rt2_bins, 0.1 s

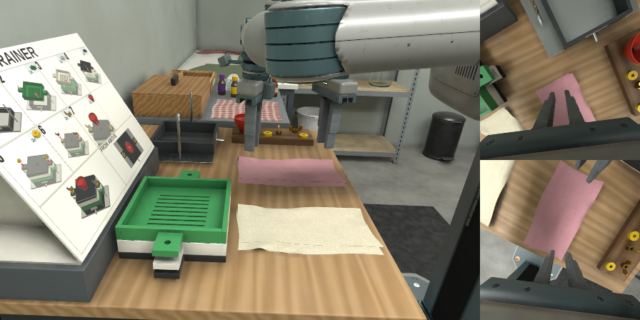R 357 -67 74, 1 0 -100, 32 -95 0, 28. L 551 -31 73, 1 -1 -100, -33 -94 1, 25. Base. Camera 583 792 406, 0 -91 -42, -100 -1 3

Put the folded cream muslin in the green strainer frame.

0 130 137 130 128 127 138 193 126 146 130 128 127 118 198 128 128 128
